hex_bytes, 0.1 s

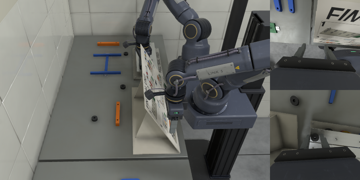R 42 825 1149, 0 100 0, -26 0 97, 36. L 134 716 653, 0 100 0, -3 0 100, 65. Base. Camera 1759, 0 65 76, 100 0 0

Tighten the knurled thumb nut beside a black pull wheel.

8037F97FD80A7FC573ACF80080080080080080069D800800800
